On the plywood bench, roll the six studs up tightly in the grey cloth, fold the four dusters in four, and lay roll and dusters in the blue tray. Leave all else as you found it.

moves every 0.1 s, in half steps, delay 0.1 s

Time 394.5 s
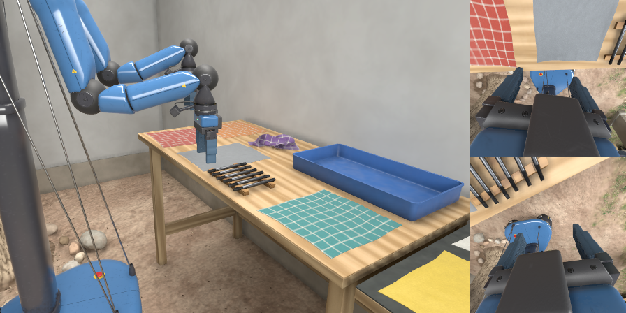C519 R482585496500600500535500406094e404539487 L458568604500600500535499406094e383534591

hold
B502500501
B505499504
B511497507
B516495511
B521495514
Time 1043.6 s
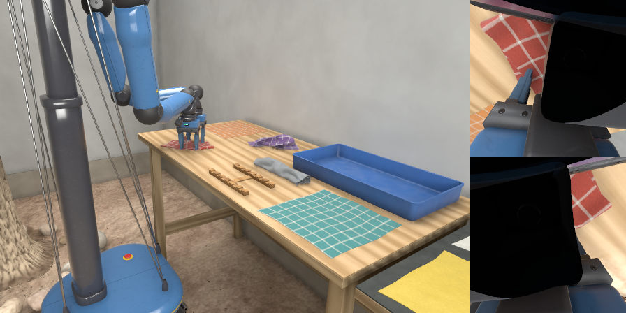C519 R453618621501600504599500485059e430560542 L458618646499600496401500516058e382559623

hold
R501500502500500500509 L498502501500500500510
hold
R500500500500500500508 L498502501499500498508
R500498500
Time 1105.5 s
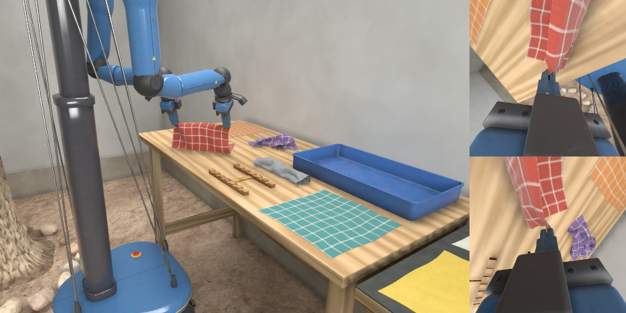C519 R496589610510593537525462589001e433534533 L438591625511593536475538411002e356532631

R502516523495500502500 L497516523495498502500
R503514523496500500500 L498518521495498502500
R503516523496500500500 L500518520496500502500
R505516522494500501500 L500518520496500502500
R507518521494500501500 L500518520495500502500
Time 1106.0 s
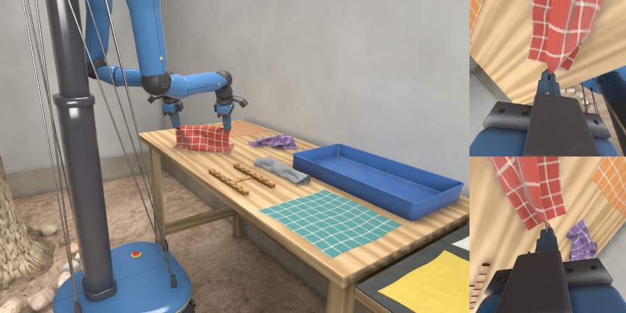C519 R496594617508594532525467591001e438534538 L438596632510594531475533409002e355531628

R507518521495500502500 L502518519495500502500
R507518521495500502500 L504520518495500502500
R507518521494500501500 L504520518495500502500
R509518520496500500500 L504518518495500502500
R506518519496500500500 L501518517495500502500
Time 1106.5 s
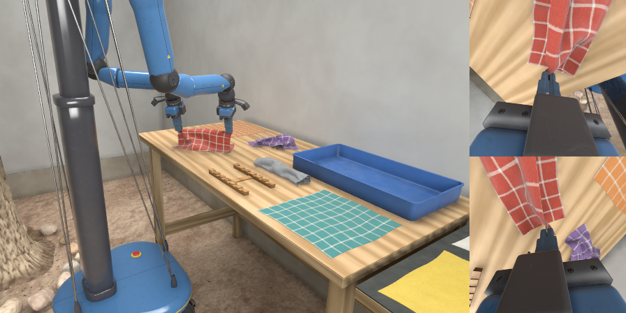C519 R498600623506596527526473593001e444533545 L440601637508596526475528407002e356532625

R506518519494500501500 L501518517495500502500
R506518519494500501500 L500520515495500502500
R506518519494500501500 L502518514495500502500
R506518519494500501500 L502518514495500502500
R505518517494500501500 L500518515493500503500
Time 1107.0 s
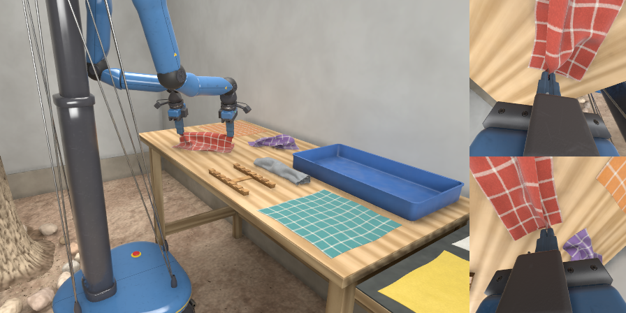C519 R500605628505598521526478594001e449530553 L441606641507597521474522406002e359532623

R505518517495500502500 L499518513493500503500
R505516517496500502500 L501518513495500502500
R505516515496502500500 L501518513495498502500
R506516513494502501500 L499516512495498502500
R506516515494500501500 L499514512495500502500
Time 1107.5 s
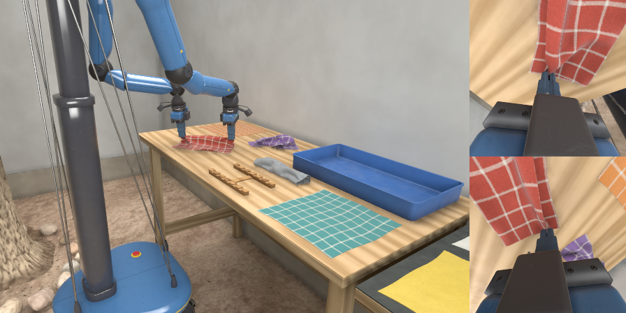C519 R501610633504599517527483595001e454527561 L442611645505599516474516405002e363533622

R505514515 L500514511
R504514514496500500500 L500514509496500502500
R503516512 L500514509496500502500
R506514513496500502500 L498514510496500502500
R505514511 L499512507496500502500
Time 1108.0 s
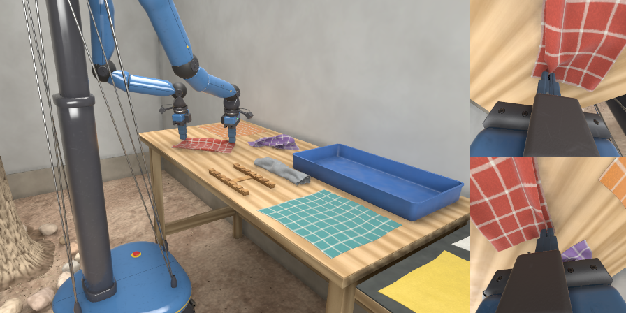C519 R502615637503599512527487596001e459523569 L443615647504599512474513404002e366533621

R503510507497500499500 L499510507496500502500
R502508505497500499500 L498508505
hold
hold
hold
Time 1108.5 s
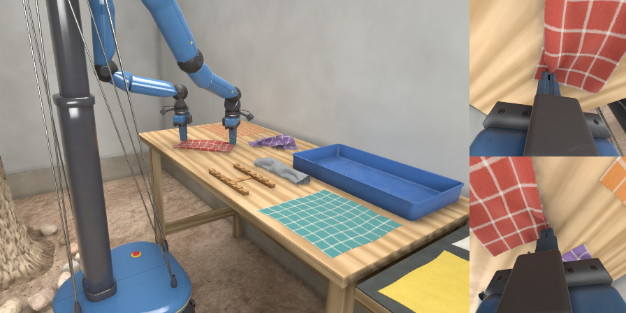C519 R502617639502599511527489596001e462519575 L443617649504599510473511404002e368534622

R500502500 L496504500
L496506500
R502502499 L496506500
R502502499500500500510 L496506500499498503506
R503500501500500500507 L496504502
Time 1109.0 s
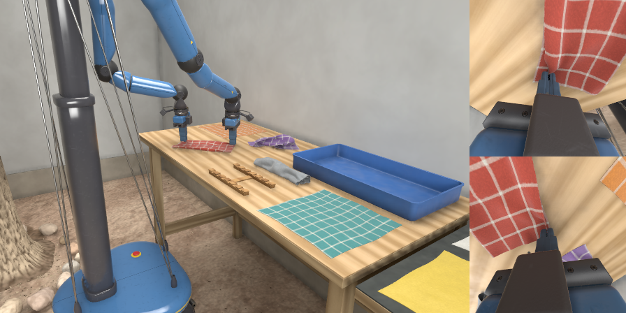C519 R502618638502599511527489596001e462518575 L443617649504599510473511404002e368534622

R501500502502500499518 L497502503500500500517
R502500504503500497500 L498502505
R502500504503500497516 L500500509500500500514
L502500510
R499500503502500499500 L502500510
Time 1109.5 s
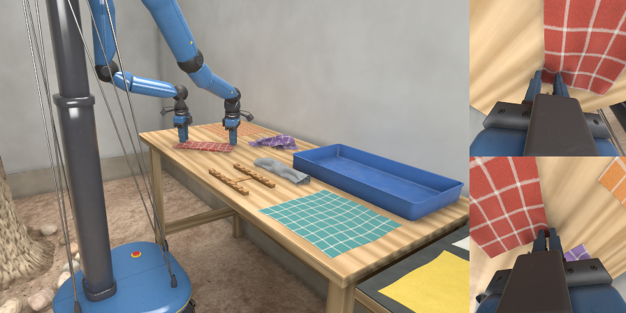C519 R503618639504599513526487596017e462519575 L443618650504599510474511404026e369534622

L503500512
L504500514
R500498500 L504500514
L504500514
L503498512
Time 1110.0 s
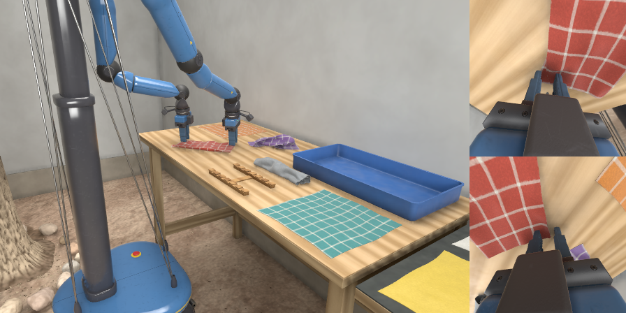C519 R503617640504599513526486595026e462519575 L444618654503599510474511404026e371534622

R500498500 L501498508
R500494500 L502494504
R500488500500500500504 L500486500500500500503
R499480498 L500478500498500501500
R499474498500500500506 L500474500498500501506
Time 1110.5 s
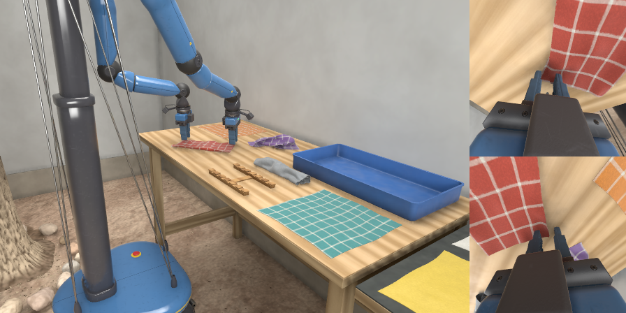C519 R503616640504599513526486595026e461520574 L445616655503599510474510404026e371534622

R500470500 L500470500
R500470500 L499470498498500501500
R500474500 L499474498
R500480500 L500478500
R500488500
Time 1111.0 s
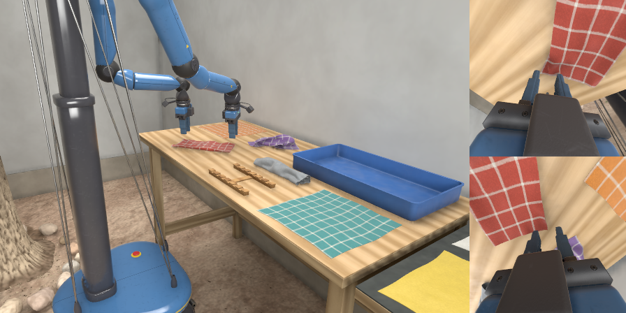C519 R503608640504599513526486595032e459522570 L445608655503600508474509404032e370534622

R500496500500500500503 L500496500500500500503
hold
hold
hold
hold
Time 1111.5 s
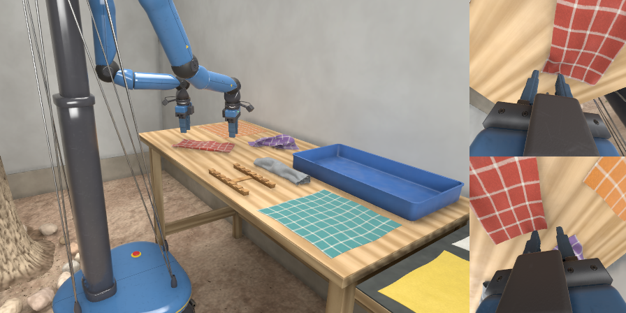C519 R503607640504599513526486595035e458523569 L445607655503600508474509404035e370534622

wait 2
R499498494500504500500 L505498502499504498500
R499498487501510502500 L511498504497510499500
R498498481499514503500 L515498504498514501500
R497496479498514501500 L519496505498514501500
R496496476498518501500 L524494505498518501500
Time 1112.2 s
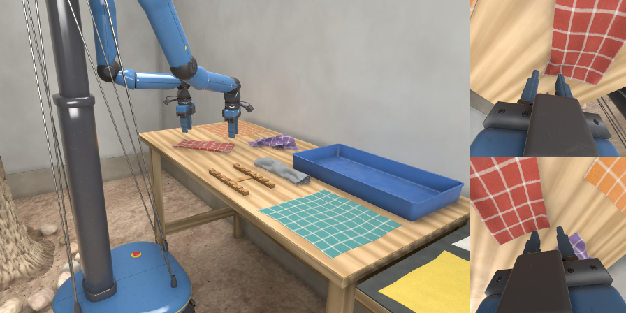C519 R503607637504599513533486594035e457524567 L447607656504600507467508406035e372534622

R495496474498520501500 L527494506500520500500
R494496472498522501500 L529494502498522501500
R494494472499524503500 L534494503497524499500
R493494470497526503500 L536494502497526499500
R492494471497528503500 L538492501498528501500
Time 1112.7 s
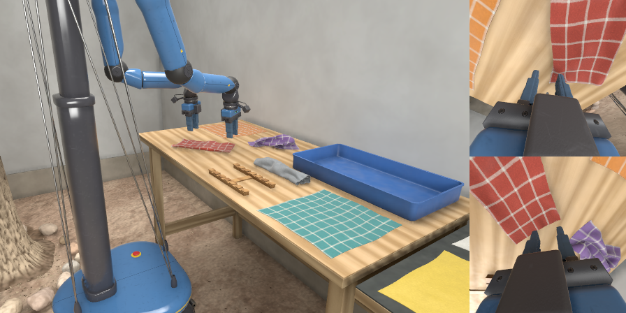C519 R501605630505599511550488586035e453527561 L455605657505600505450507414035e379534625

R491492474497528503500 L540492498498528501500
R491492474499530503500 L541492495498530501500
R491492474499530503500 L543492494498532501500
R489494474497530503503 L545490493496532502503
R490492478497532503500 L545490489496532502500
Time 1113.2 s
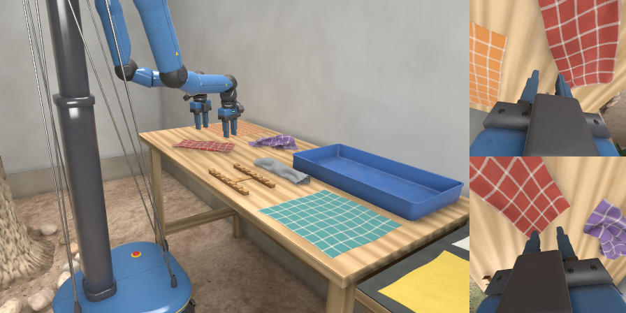C519 R499604623505600508571491570035e450530555 L465604657505600502429505429035e389533629

R490494478497532503500 L546492486498532501500
R489494481500532504500 L546492484498532501500
R491492484500532504500 L544492485499532503500
R491492484500532504500 L542492482499532503500
R493492488499532503500 L541490480498532501500
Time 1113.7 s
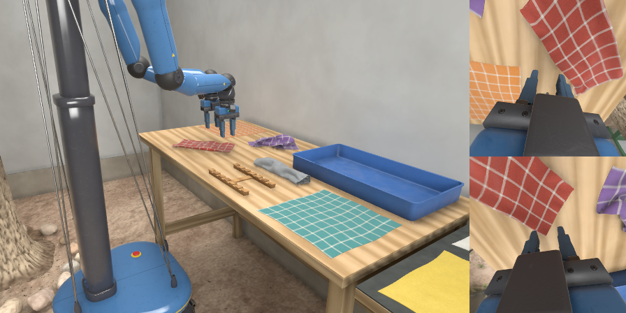C519 R496601617503600505590495543038e447531551 L479601653503600498410502457038e401530631

R493492490497532503500 L541490478498530501500
R494492492500530504500 L538492477499530503500
R497494493500528504500 L536492478499528503500
R498494495500528504500 L533492477498528501500
R500492496502526504500 L529494476498526501500
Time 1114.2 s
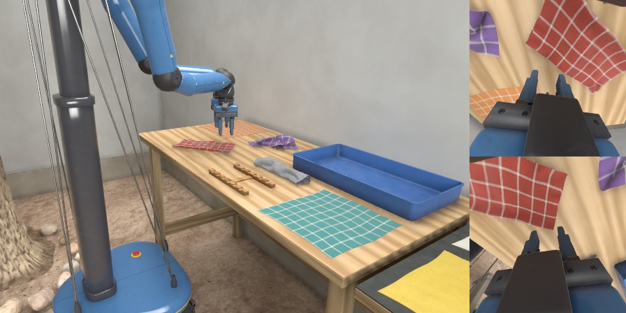C519 R495600614501600504599499515038e446532549 L490599647500600496401499485038e413525632

R500494496501524502500 L527494477501524502500
R499494498499522503500 L525492478501522502500
R500494500499520503500 L522494480498522501500
R502496499501518502500 L517496484498520501500
R502496499501516502503 L516494486501516502503
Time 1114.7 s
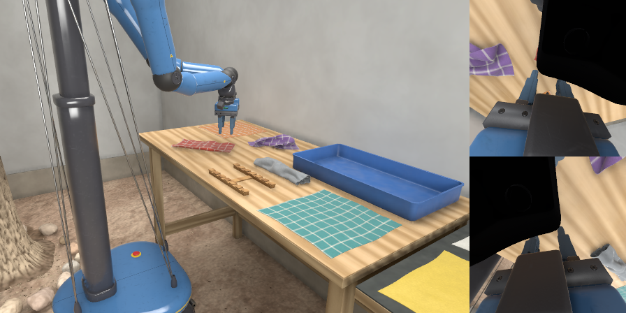C519 R495598613499600504600501492038e446532548 L497598641498600496400498509038e421521631

R502496499501514502500 L511496486501512502500
R502496499501510502500 L510496489500510500500
R502498499500506500500 L506498493
R500498500500502500500
hold
